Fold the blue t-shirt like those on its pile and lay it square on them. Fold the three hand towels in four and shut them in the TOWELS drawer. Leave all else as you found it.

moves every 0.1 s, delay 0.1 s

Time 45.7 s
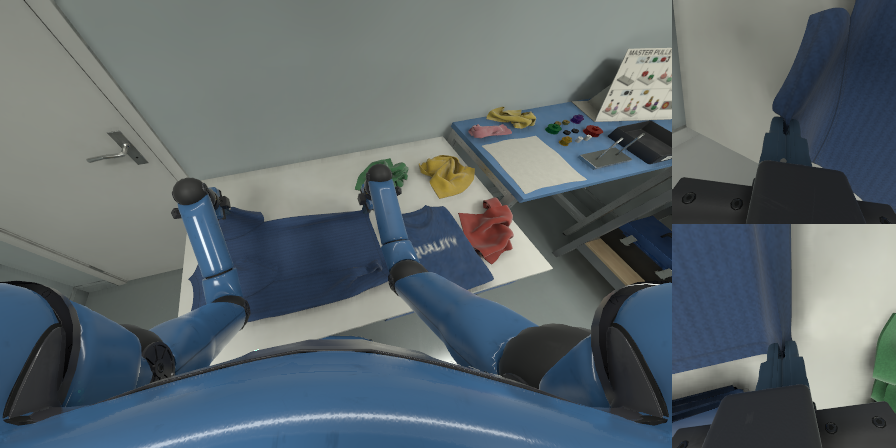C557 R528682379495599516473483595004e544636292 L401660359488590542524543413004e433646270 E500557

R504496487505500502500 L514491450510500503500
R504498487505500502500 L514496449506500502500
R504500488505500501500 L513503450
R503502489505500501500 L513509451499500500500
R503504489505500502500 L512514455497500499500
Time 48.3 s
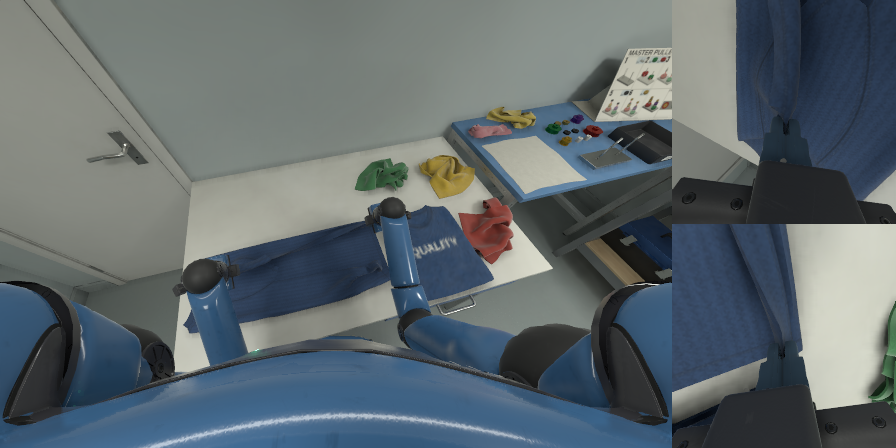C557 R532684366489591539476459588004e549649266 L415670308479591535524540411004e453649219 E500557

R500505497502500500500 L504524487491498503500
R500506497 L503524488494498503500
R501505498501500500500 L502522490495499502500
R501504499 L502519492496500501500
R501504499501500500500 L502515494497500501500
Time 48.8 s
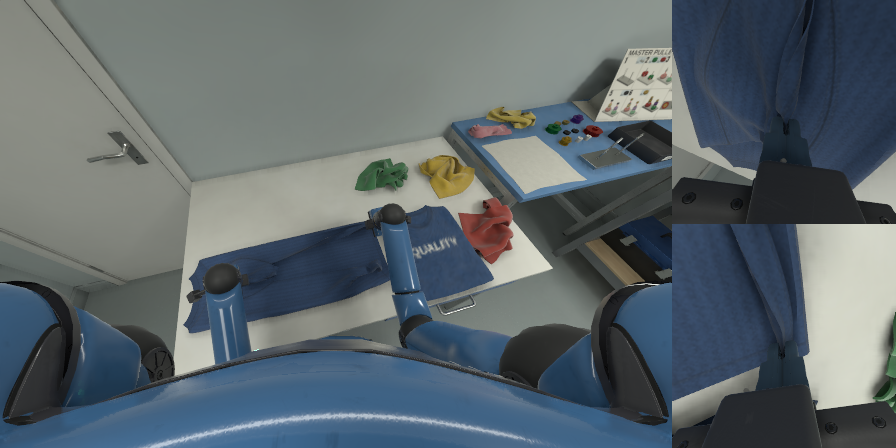C557 R533687365489590542476457587004e550650262 L417683302474594521525528407004e452648215 E500557

R500503499 L501511495
hold
L500502499
L500500500
L500500500499499500500
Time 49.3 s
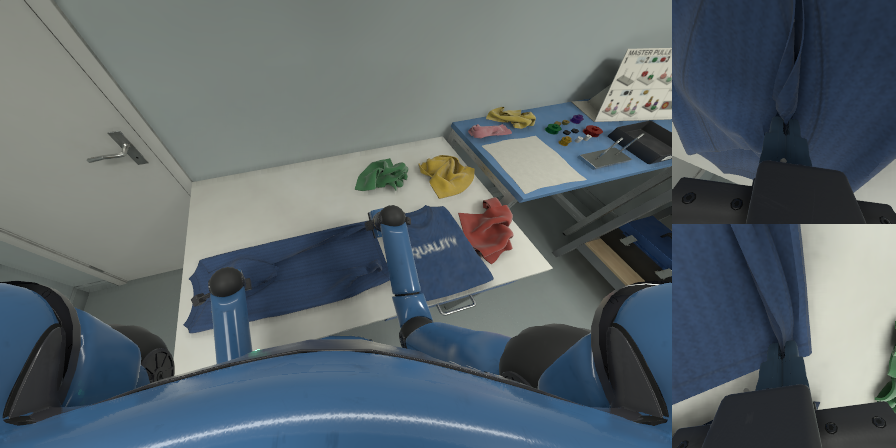C557 R533688364489590542476456587004e550650262 L417687300473594520525527407004e452647213 E500557

hold
hold
R500500500500500500515 L500500500500500500515
R500500500500500500512 L500500500500501500512
hold
L500500500500500500500
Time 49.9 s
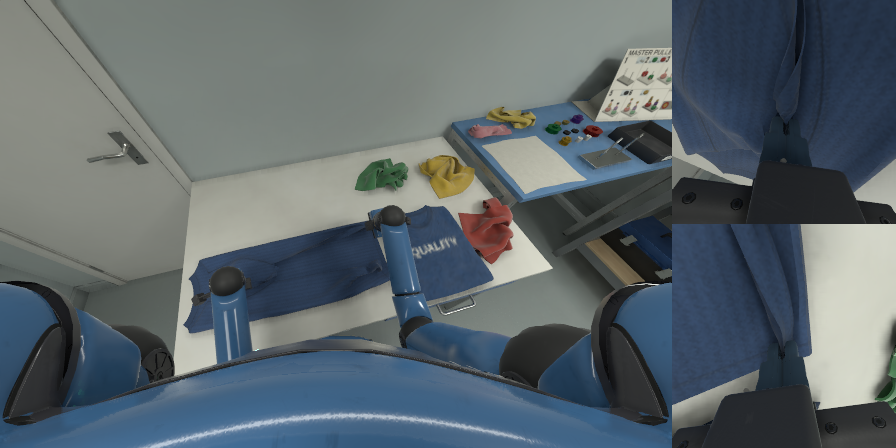C557 R533688364489590542476456587004e550650262 L417687300473594519525526407006e452648213 E500557

hold
hold
L500499500
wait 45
R501500499
R502500495 L501499497499500500500
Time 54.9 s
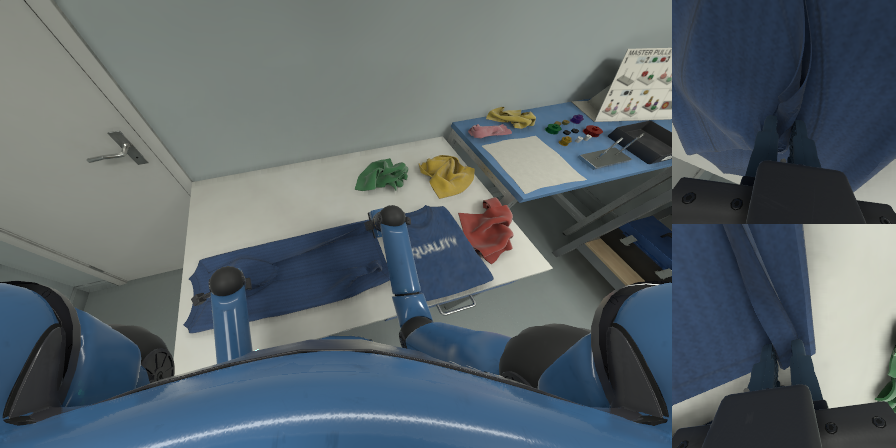C557 R533688364489590542476456587016e550650262 L417687300473594519525526407016e452648213 E500557

R503499491500500501500 L502498493497500499500
R504499488 L503496491496500499500
R504498485 L504495491495500499500
R504497482500501500500 L505493494496498498500
R505495480500502501500 L506490496497496498500
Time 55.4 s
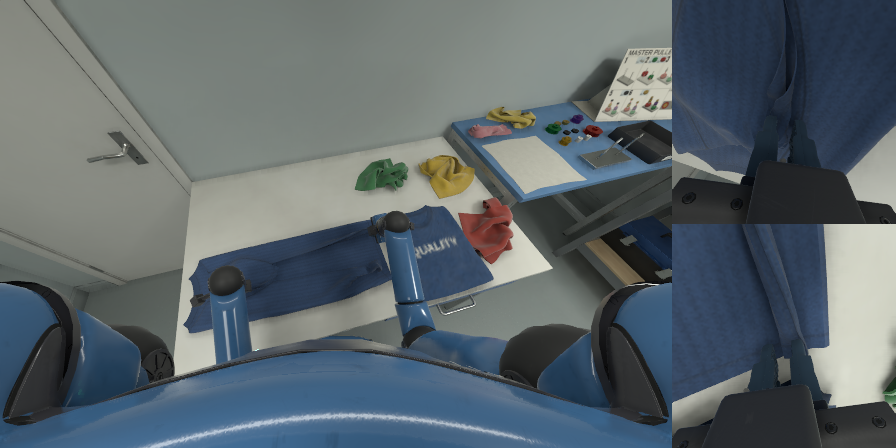C557 R534688358488590542476456587016e551651256 L419685296474596513526520406016e452648213 E500557

R505492479499502501500 L508486498498494498500
R504489479499504502500 L510482499499492499500
R503487481499508504500 L512481501501491498500
R501486484499511506500 L512483503503491497500
R499485485499512506500 L511484508504491496500
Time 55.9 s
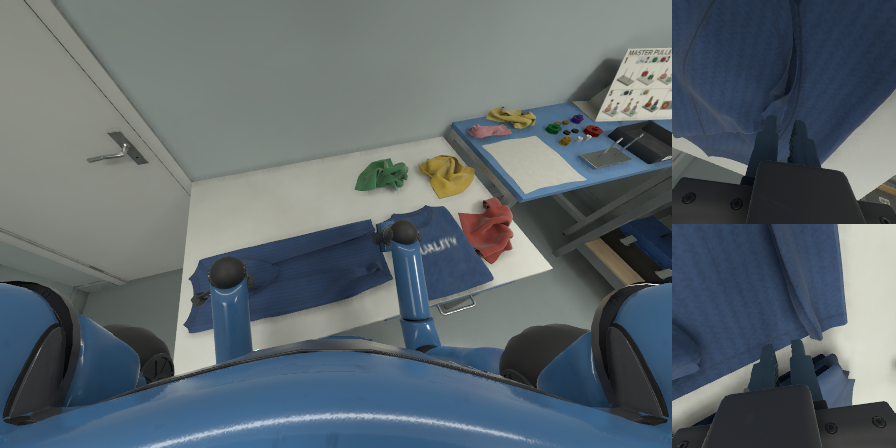C557 R537682347488590543487456589016e552652247 L424676296477597509540518410016e449649217 E500557

R497485486499513506500 L510485512505491496500
R495485487499513507500 L508487516506491496500
R494484489499512507500 L507488520506491496500
R493485491499511506500 L506490521506492496500
R492486493499511505500 L505492522506493497500
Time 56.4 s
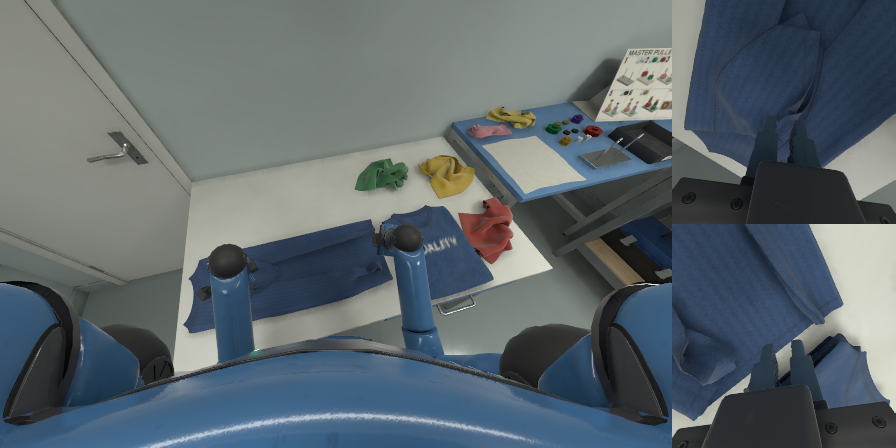C557 R535673340487589544514457589016e553652241 L429669305481597516556524420016e447651225 E500557

R492488494499510505500 L504494521505494497500
R493489495499508504500 L503495519504495497500
R494490497499506503500 L501496517503495498500
R494492498499505503500 L501496515502496498500
R494493499500504503500 L501497512502497499500
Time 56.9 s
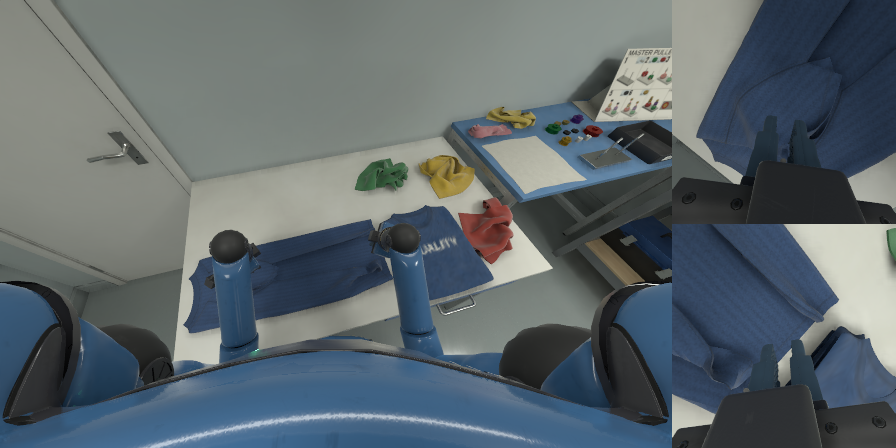C557 R531667337487589545531461586016e553652241 L430666315484596521565527429016e446652234 E500557

R495495499500504502500 L501498510502498499500
R498497499 L501499506
hold
hold
hold
B498497500
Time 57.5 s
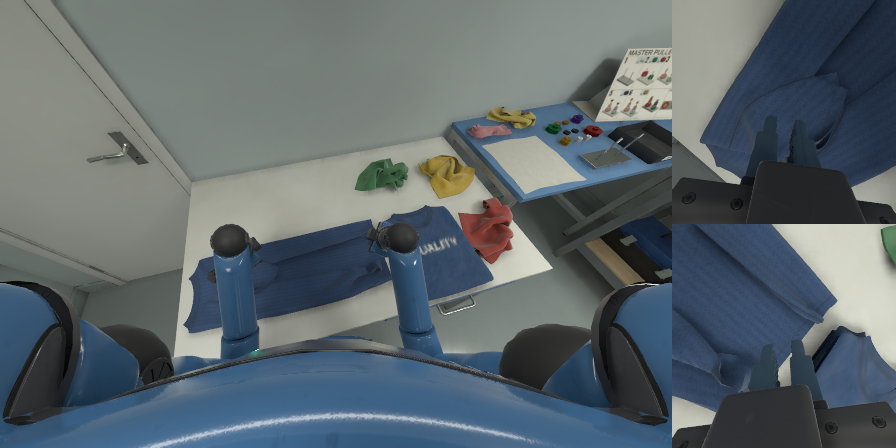C557 R529666337487588545536462585016e553652242 L431666319485596523567527431016e445652238 E500557

B494490500
B488480500
B483471500
B480466501
B480465501
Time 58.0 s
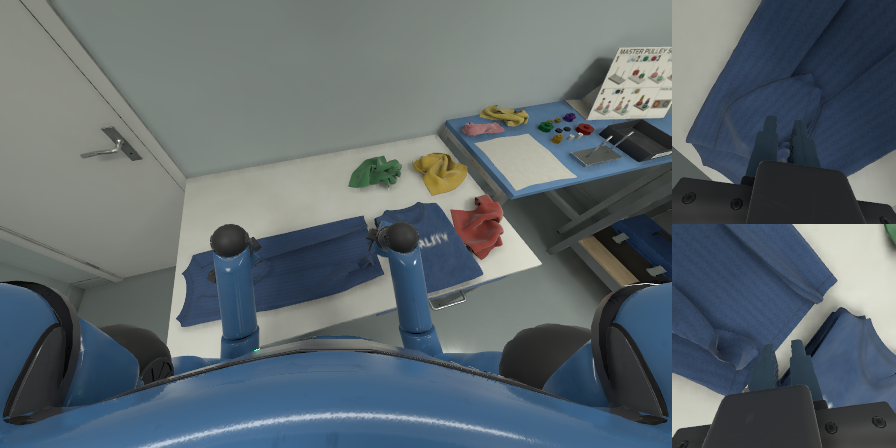C557 R530666337488588545536462585016e552652243 L431666318485596523567527431016e444652239 E500557

B481467501
B484473500
R497500502 B489482500
B495492500
hold
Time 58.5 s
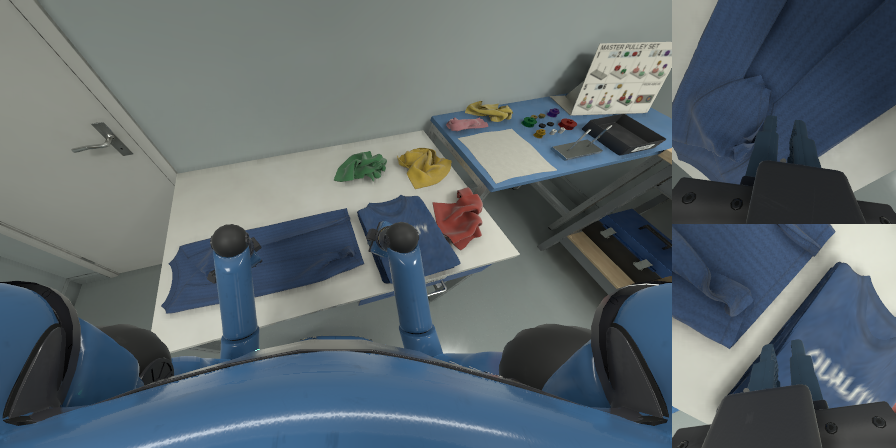C557 R529665337487588545536462585016e551652243 L430665319484596523567528431016e444652239 E500557

hold
hold
hold
hold
hold
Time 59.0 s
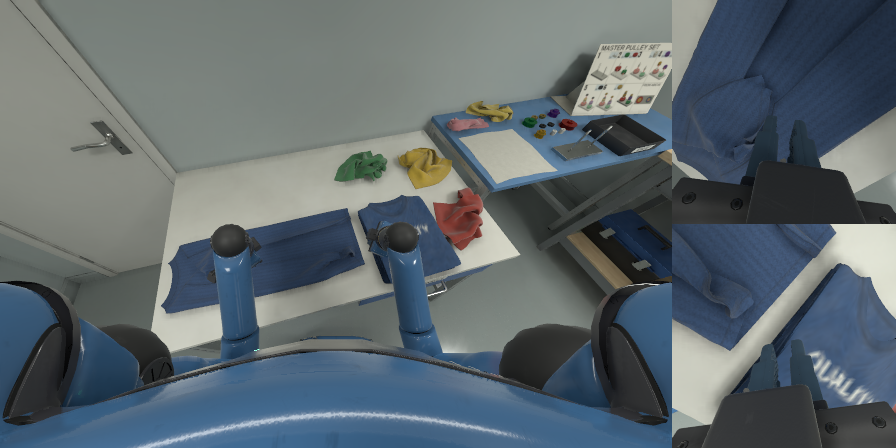C557 R529666337487588545536462585016e553652242 L431666318485596523567527431016e445652238 E500557

hold
hold
R499500499500501501524 L502500505501498499524
R499500498499503501500 L505500509501497499500
R499500498499504502500 L507499510501496499500
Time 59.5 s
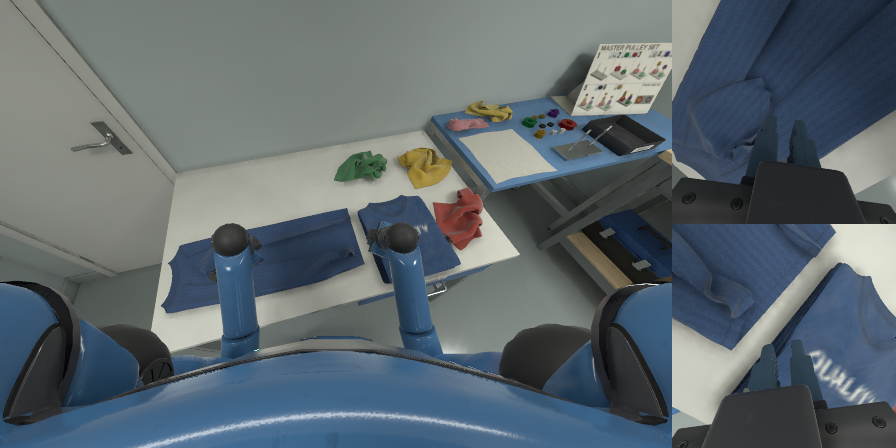C557 R529666337487588545537462585016e553652242 L431666320485596523569527432016e445652238 E500557

R498500498499504502500 L508499511502495498500
R498500497499505502500 L509500514502495497500
R497500497499505502500 L510500515502495497500
R496500496499506503500 L511500518503493497500
R496500496499507504500 L513500520503492497500
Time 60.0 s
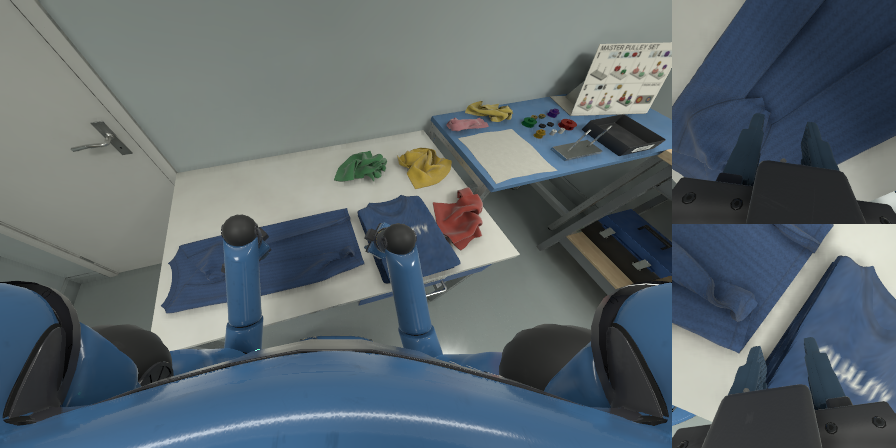C557 R528666335488589545546465582040e553652242 L436666327487596525576526440040e445652244 E500557

R497501496499507504500 L516499522503491497500
R496501496499508504500 L518500524503490496500
R496501495498510504500 L521500526504489495500
R495501495498511505500 L523500527505489495500
R495502495498511506500 L526500529505488495500
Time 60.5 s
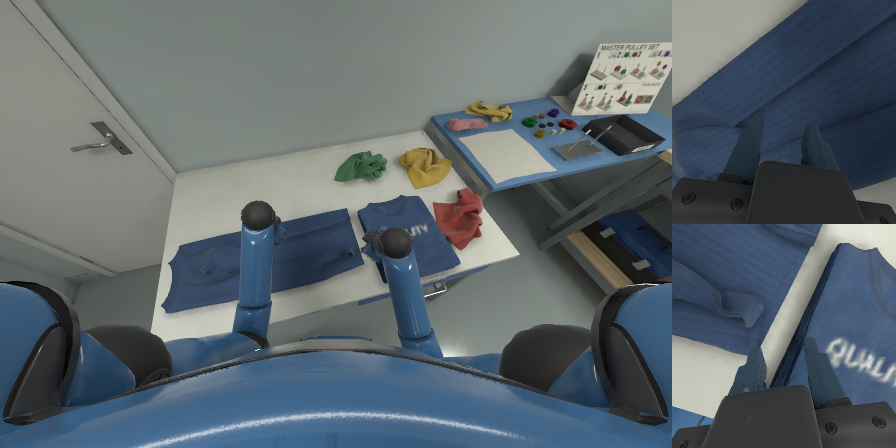C557 R525666333488589544562472573040e553652240 L446666341488595529588524458040e446651254 E500557

R495503495498511506500 L528500530505487495500
R495503496498512506500 L530500530505486494500
R495503496497512506500 L532501529505486494500
R495504496497512506500 L533501529505486494500
R494504497498512506500 L533501528506486494500
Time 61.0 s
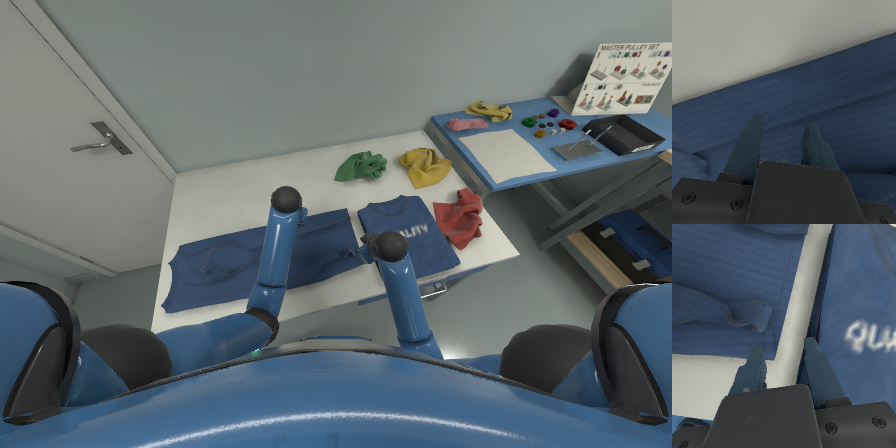C557 R523668331488590543579483558040e554652239 L462666357489593534597517484040e451648266 E500557

R494504498498511505500 L533501526505487494500
R495505498498510504500 L534502524504488495500
R496507499498509504500 L533504522503489495500
R496509499499507504500 L532507520501491496500
R497510499499506503500 L531511518500493496500
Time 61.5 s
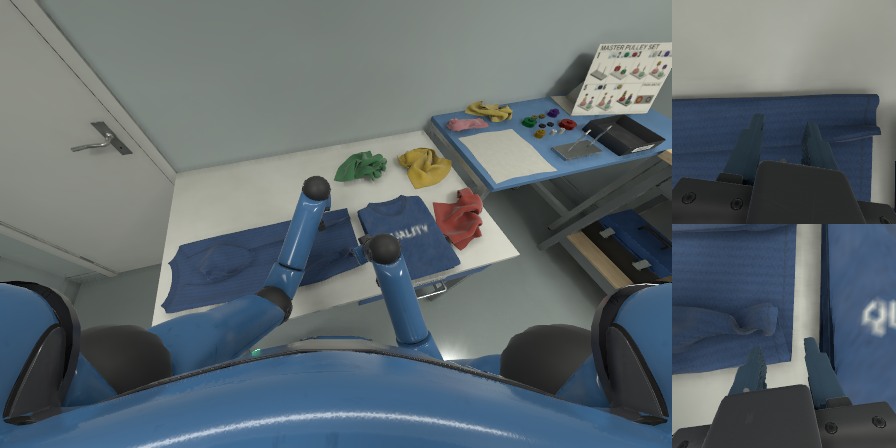C557 R520671330489590542590492542040e554652238 L480668371489592538599508509040e459643278 E500557

R497510499499506502500 L529512516500494497500
R497509498499505502500 L527513513500494497500
R497509498499505503500 L524512512500495497500
R498508499499504502500 L522511510500496497500
R498507499499503501500 L519510509500496498500
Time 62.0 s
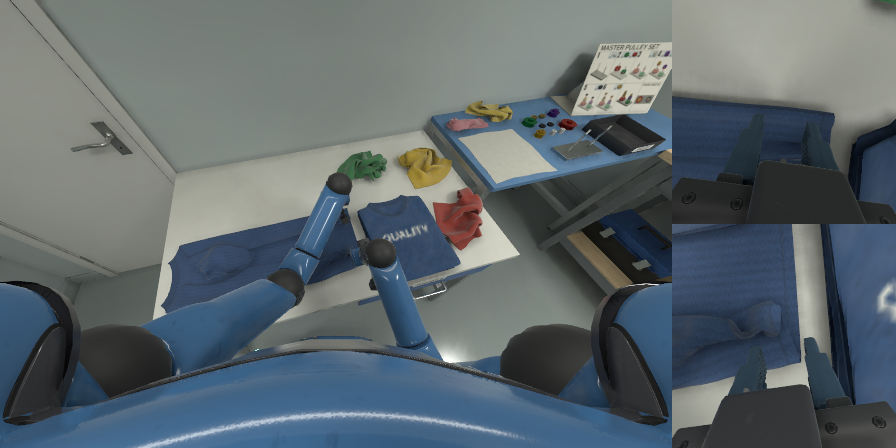C557 R518677329489590541595497532040e555652236 L495675379489592537598503520040e467637286 E500557

R498506500500503502500 L517509507500497498500
R499506500500503502500 L515508506501497498500
R499505499499502501500 L513507505501497499500
R499504499499502501500 L511505505500498499500
L507503503
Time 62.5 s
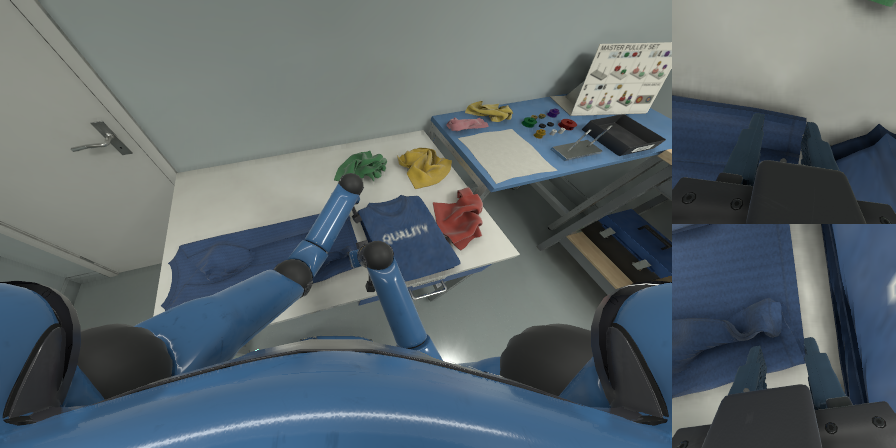C557 R517680329489591540596500528040e555652236 L504680383489593536596501526040e472632291 E500557

hold
hold
L499500499
hold
hold
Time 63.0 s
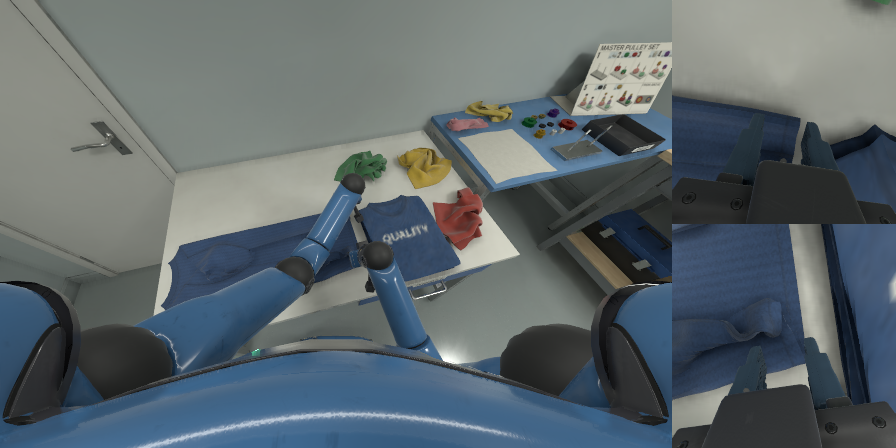C557 R518680329489591540596500527040e556652236 L505681384490593536596500526040e473631292 E500557

R499502500 L499502501
R498505500499500499500 L498505501
R497509500497500499500 L497508501499500499500
R497512500496500499500 L496511502
R497513500497500499500 L496512503499500500500
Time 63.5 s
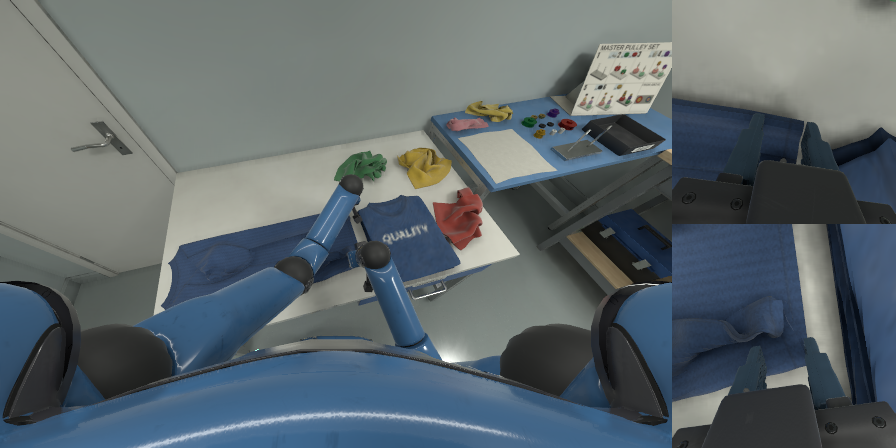C557 R517683329489592538596500527040e555652237 L504683384491593535596500527040e472631292 E500557

R496512500497500499500 L497512502498499500500
R497509500497500499500 L497509502
R498506500 L498506502499500499500
R499503500499500500500 L499503501
hold
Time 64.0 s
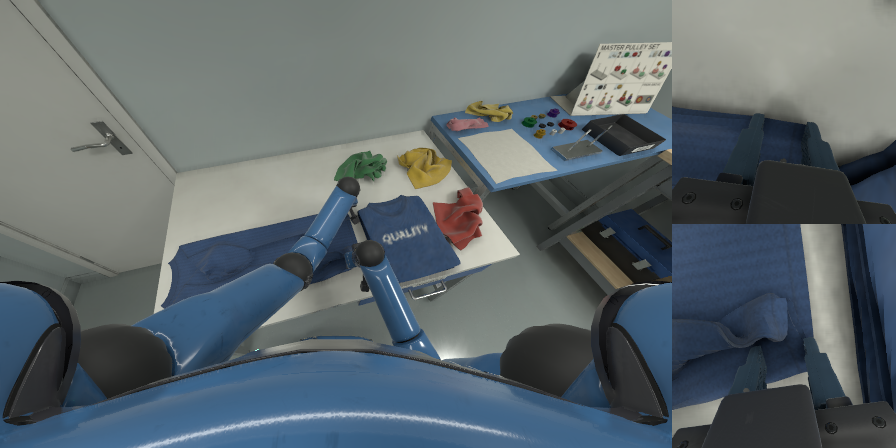C557 R515689329491594534596500527040e554652239 L502689385491594533596500527040e472629294 E500557

hold
hold
R500501500 L500501500
R499502500 L500502501
R499503501 L499503501
R500503501 L499504501
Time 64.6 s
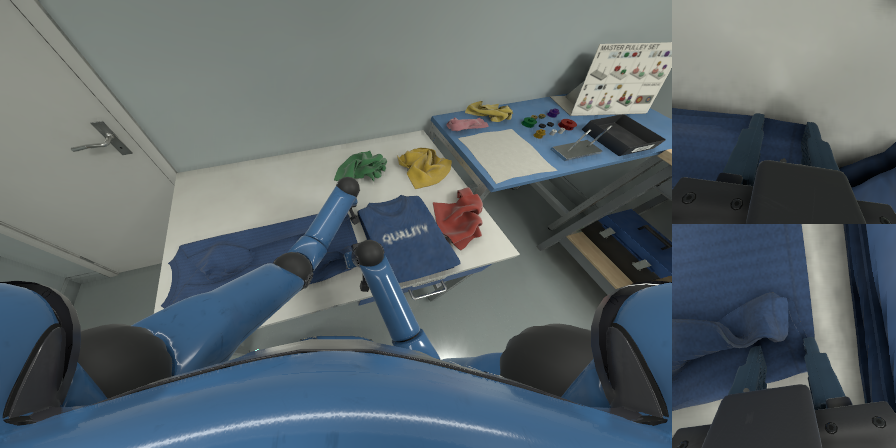C557 R515689329491594533596500527040e554652239 L502689386491594533596499527040e472629295 E500557

R500503501 L499505501
R500504501 L499506501
hold
L499505501
hold
hold
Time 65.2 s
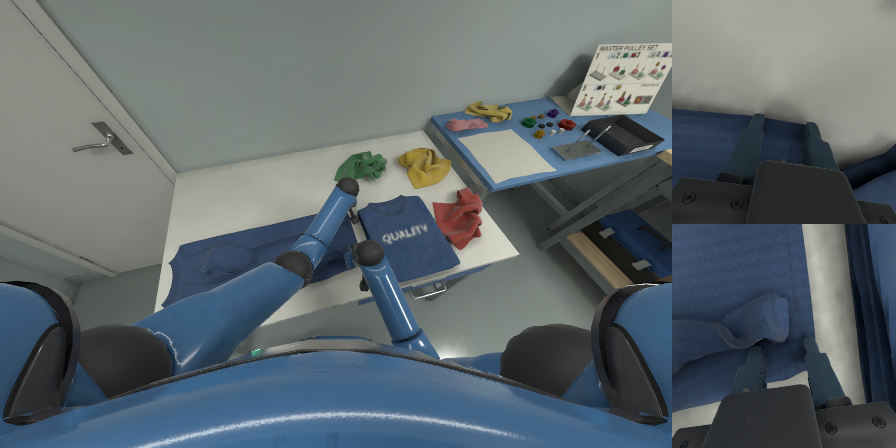C557 R515690330491594534596500527040e554652240 L502690387491594533596499527040e472629296 E500557

R500504501500500500497 L499505501500500501497
L499505501500500501508
hold
R500504502499500500497 L499505500500500500497
hold
R500505501500500500497
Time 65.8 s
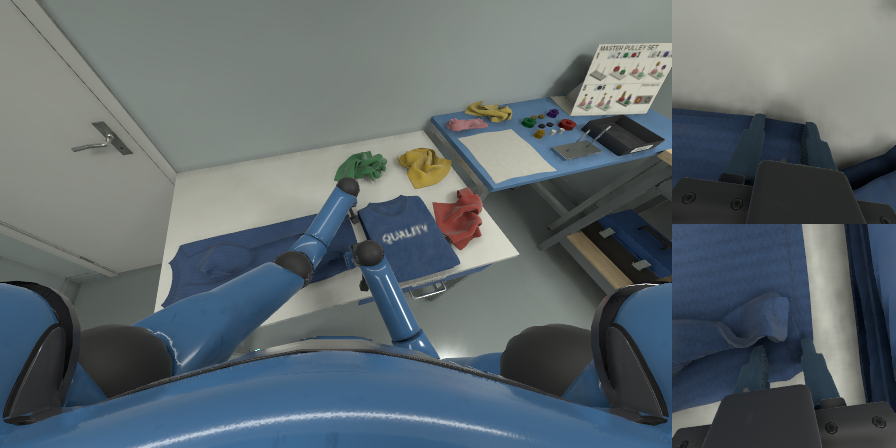C557 R515690330491594534596500527034e554652240 L502689387491594534596499527038e472629296 E500557

L500505500499500500508
R501504500499500500497 L500505500499500500497
R501505501 L499506501
R500505501499500500497
L499506500500500501496
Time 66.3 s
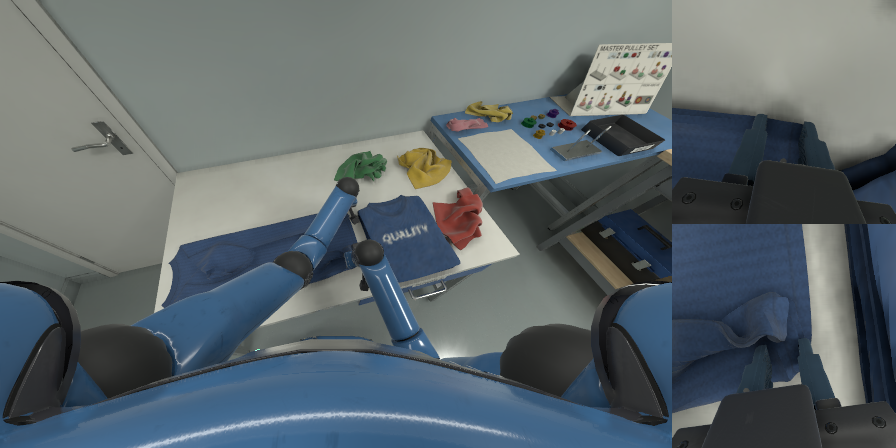C557 R515690330491594534596500527029e554652240 L502690387491594533596499527034e472629296 E500557

R500505500500500500497
L499506500499500500497
R500506501499500500497
L499506499499500501497
R501505500499500500497
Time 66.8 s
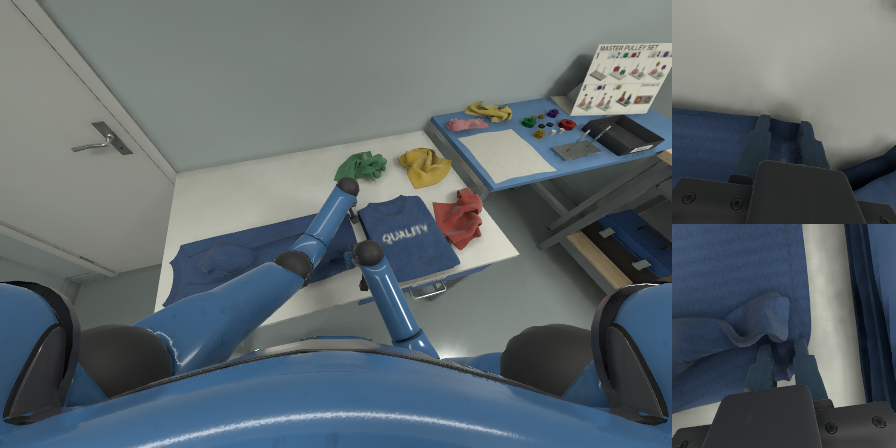C557 R515690330491594534596500527022e554652240 L502690387491594534596499527028e472629296 E500557

L500506500499500500497
R501505500499500500497
L499506500500500500497
R500506500499500499497
L499505499499500501497
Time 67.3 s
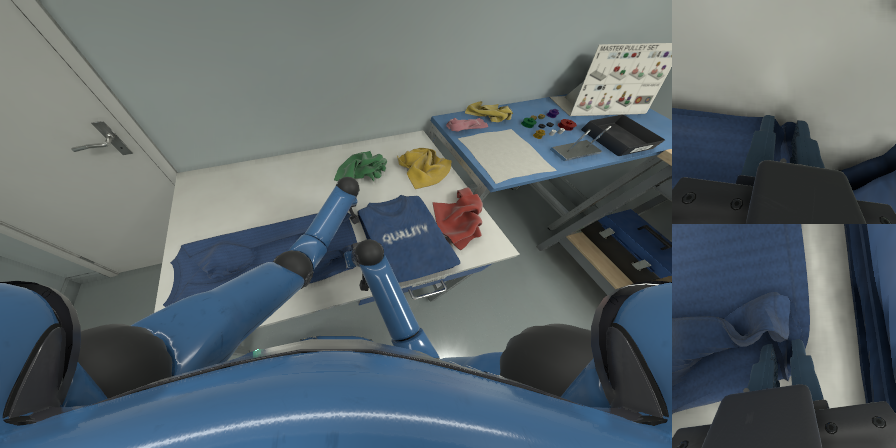C557 R515690330491594534596500527017e554652240 L502689387491594534596499527020e472629296 E500557

R500505500499500500497
L499506500499501500497
R501506501500500500497
L499505500500500501497
R501505500499500500497
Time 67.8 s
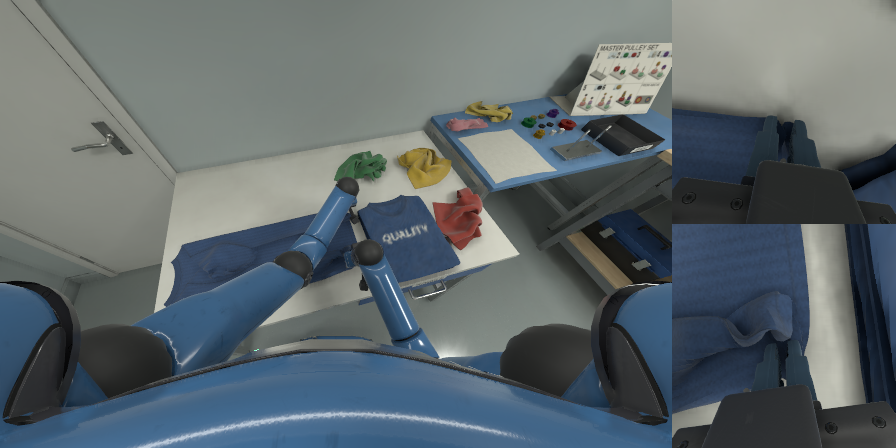C557 R515690330491594534596500527010e554652240 L502689387492594533596499527015e472629296 E500557

L500506500499500500497
R501506501 L499506500499500500500
L499506500499500500497
hold
hold
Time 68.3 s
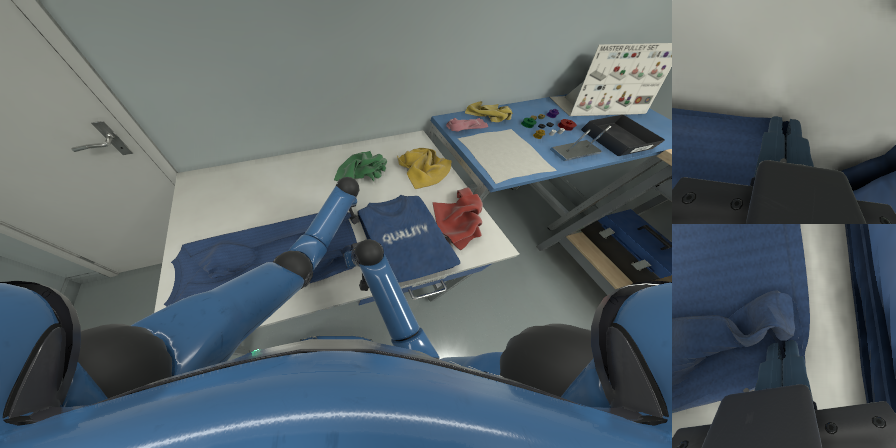C557 R515690330491594534596500527005e554652241 L502690387492594533596499527006e472628296 E500557

hold
L500506500500500501500
hold
hold
L499506500499500500497
hold
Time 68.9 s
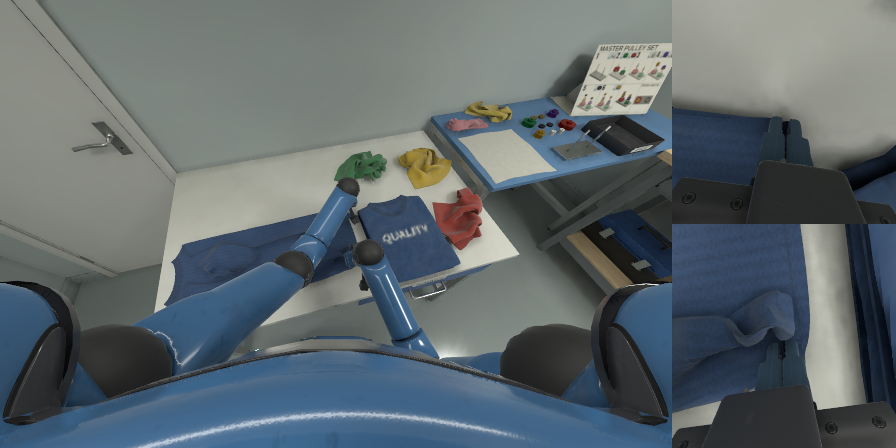C557 R515690330491594534596500527005e554652241 L502689387491594534596499527006e472629296 E500557

hold
R501505500 L500506500499500500508
L500506500500500500497
hold
L500506500499500501497
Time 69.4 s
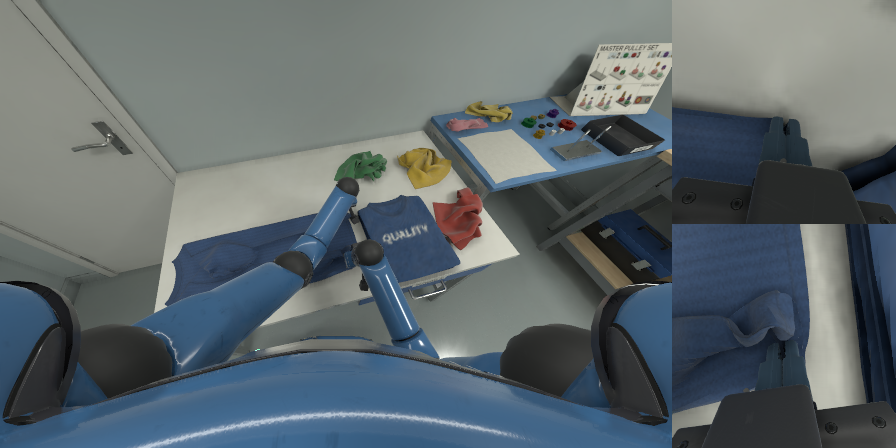C557 R515690330491594534596500527005e554652240 L502689387491594534596499527004e472629296 E500557

hold
hold
hold
R500501500500500500497 L498502499500501499500
R499496500501500500500 L497497499
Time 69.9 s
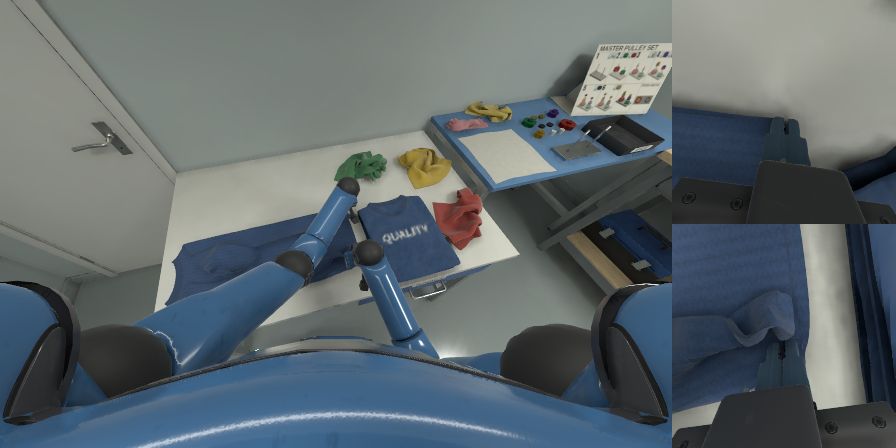C557 R515689330491594534596500527005e554652240 L502689387491594533596500527002e472628296 E500557

R497491500 L497492500500500499504
R496486499502500500500 L497486499500501499500
R495482499503500501500 L495482498500501498500
R494480498503500501500 L494480498500501498500
R492478498503500501500 L492478498501501498500
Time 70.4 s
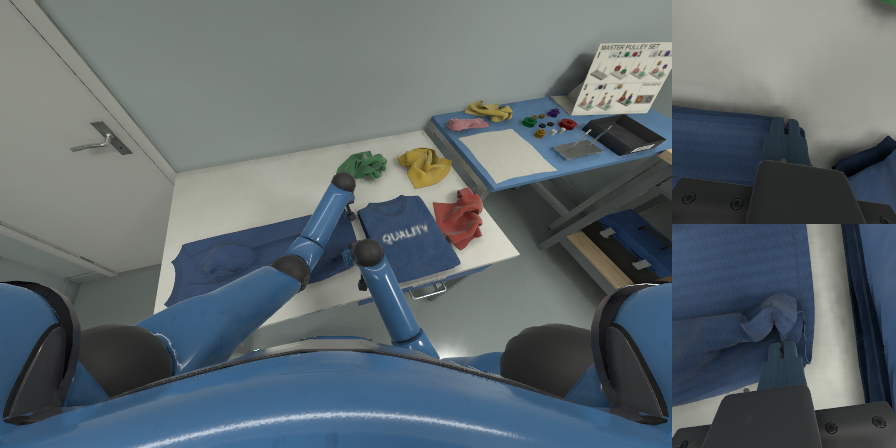C557 R513683329490592537596500527002e554652240 L500683386494594534597497526003e470631293 E500557

R490476498504500501504 L490476498501501497500
R488474497505500502500 L488473497502502496500
R486472496507499503500 L486471496502502496500
R484470495507499504500 L484470496503502496500
R482470495507499504500 L481470495503502495500
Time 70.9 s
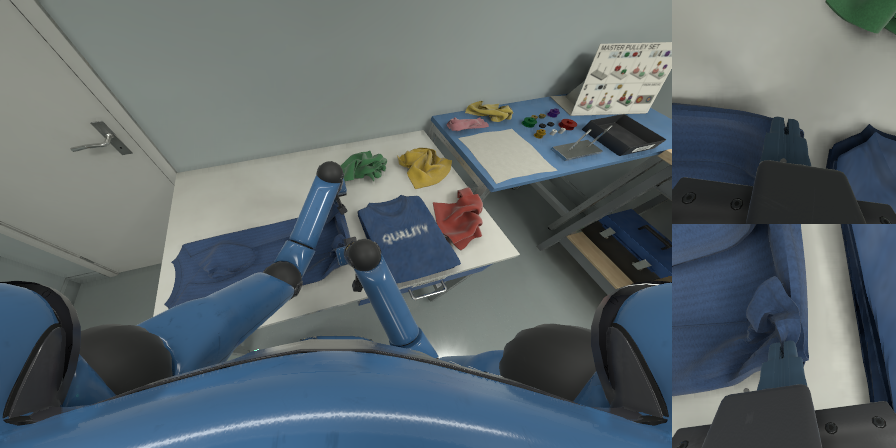C557 R506668327486588546596501527002e554652240 L493668384502593537597489522003e465634290 E500557

R480471496507499503500 L480471495503502495500
R479472495508499503500 L480472495503502495500
R479474495508499503500 L480474495503502495500
R480476495507499503500 L479476495503502495500
R480479495506499503500 L480480495503502496500
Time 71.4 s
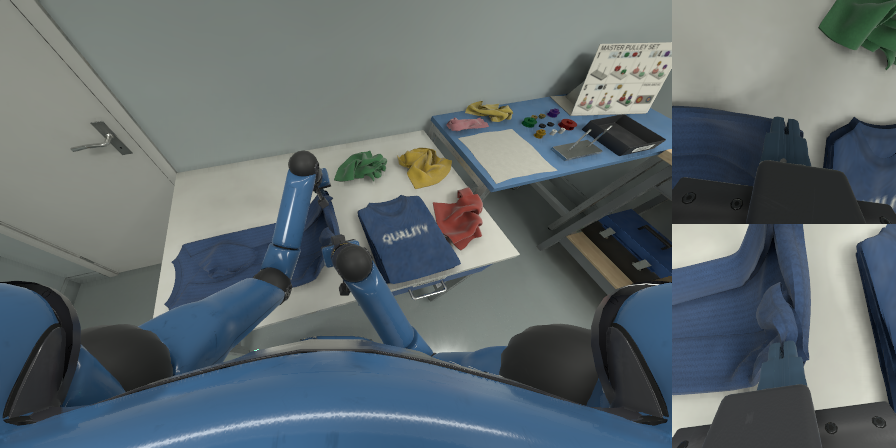C557 R495653325480579558596503529002e552652242 L482653381512590542596479517003e458638288 E500557

R481482495505499503500 L482482495502502496500
R483484495505499503500 L484485496502502497500
R485487496505499502500 L485487497502502497500
R487489497504499501500 L487490497502501497500
R489491497503500502500 L489492497501501498500
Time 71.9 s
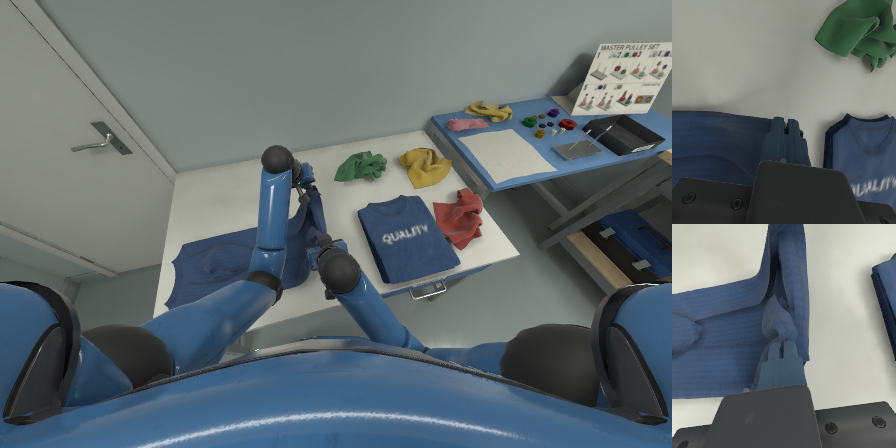C557 R486644322476572565595504531002e549652245 L473644378520587546595472513003e452639287 E500557

R491493497502500502500 L491493497501501498500
R492495498502499501500 L493494498
R496497499 L496497499
hold
hold
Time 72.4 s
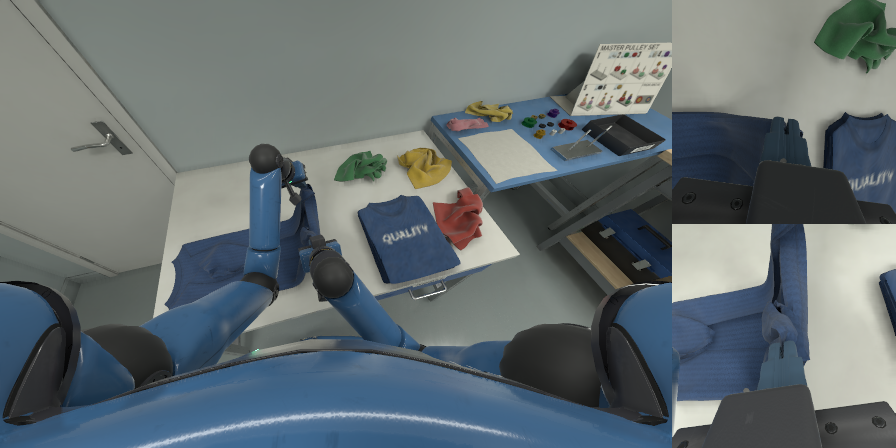C557 R482641321474570567595505532002e547652246 L469641377522586547594469512003e450639287 E500557

hold
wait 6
B499502500
B497507500
R499499499 B495514500
B494521500
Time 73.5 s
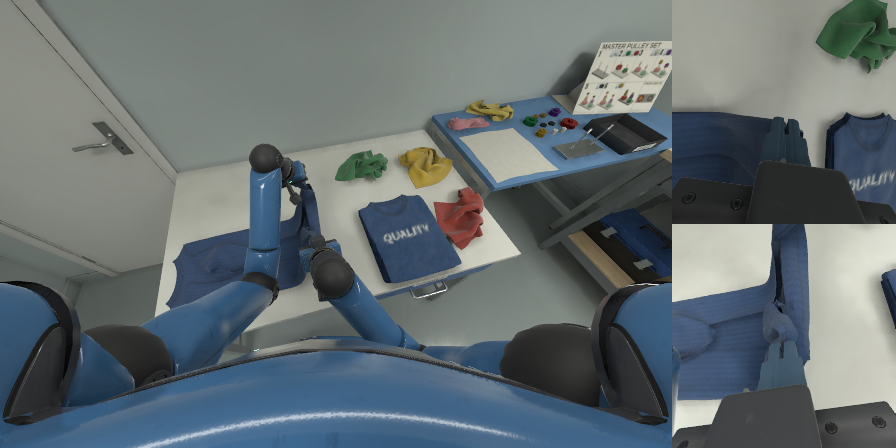C557 R482641321474570567595505532002e546652246 L469641377522586547595470512003e449639287 E500557

L497499499501500499500 B492527500
B489532500
B488536500
B487540500
B486544500
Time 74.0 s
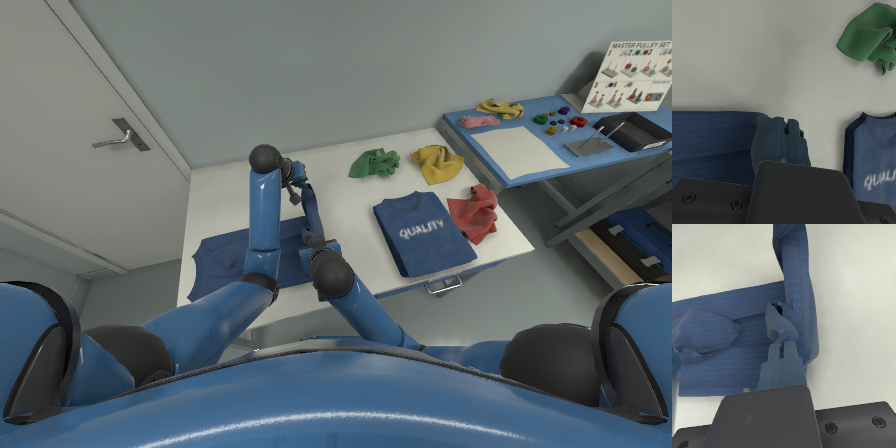C557 R482641321474570567595505532002e549652247 L469641377522585547594469511003e452639287 E500557

B484547499
B484549500
B483550500
B483551500
B483550500
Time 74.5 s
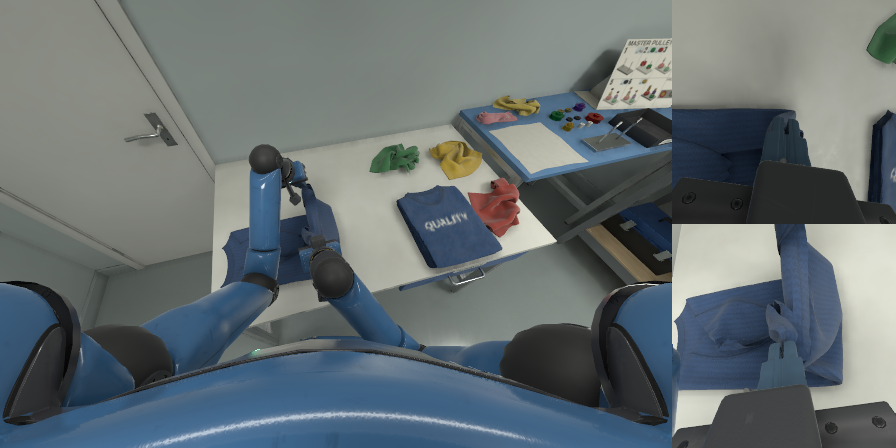C557 R482641321474570567595505532002e550652247 L469641377522585547594469511003e453639287 E500557

B484549500
B485547500
B486544500
B487540500
B488536500
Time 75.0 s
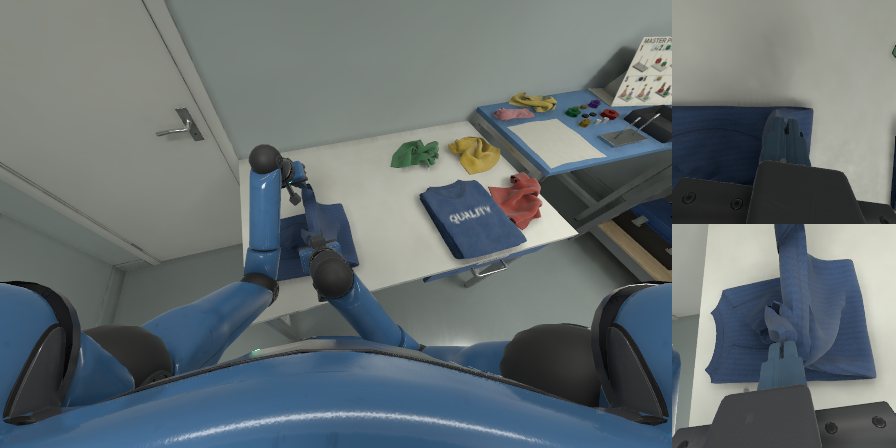C557 R482641321474570567595504532002e550652247 L470641377522585547594469511003e453639287 E500557

B490531500
B491526500
B493521499
B495514499
B498507500
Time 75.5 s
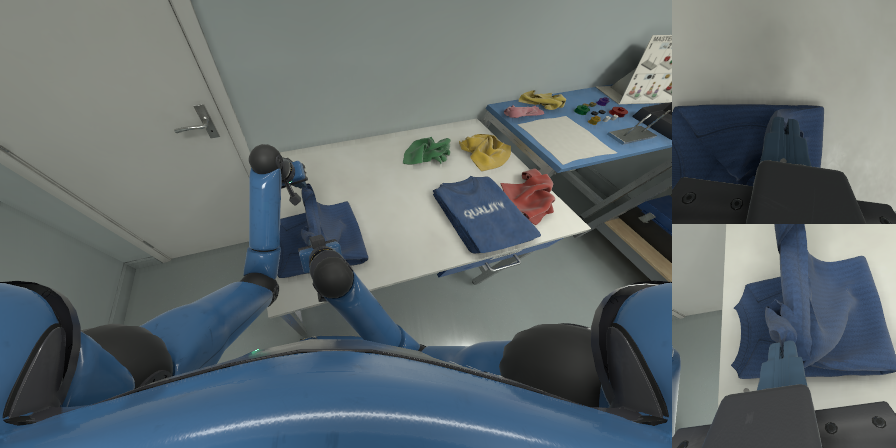C557 R482641321474570567595504532002e548652246 L470641377523585547594469511003e451639287 E500557

hold
hold
hold
hold
hold
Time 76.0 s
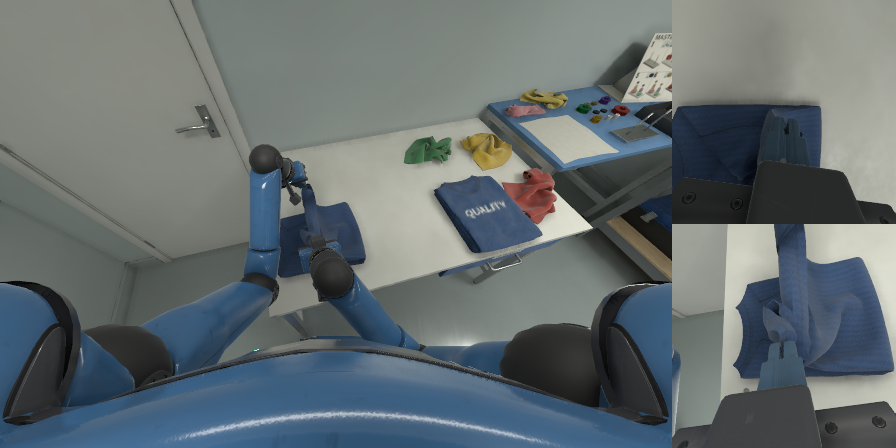C557 R482641321474570567595505532002e546652246 L469641377522585547594469511003e449639286 E500557

hold
hold
hold
hold
hold
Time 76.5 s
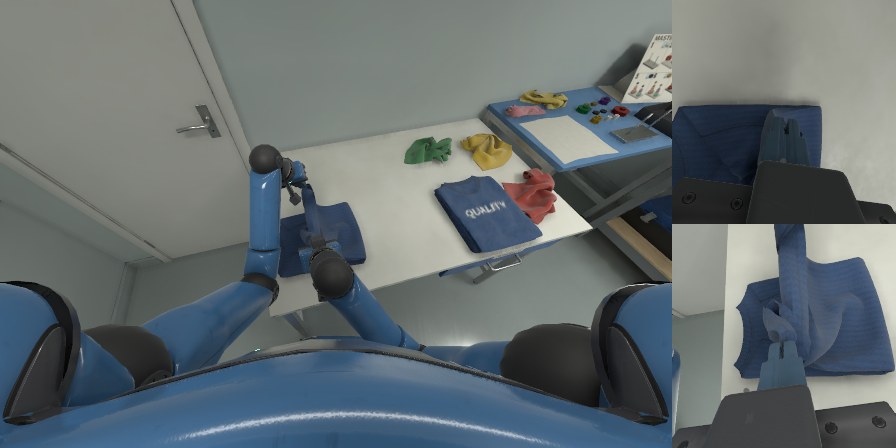C557 R482641321474570567595505532002e547652246 L469641377522585547594469511003e450639286 E500557

hold
hold
hold
R499503500499500500500 L499503500
R498507500498500499500 L497507500499500499500
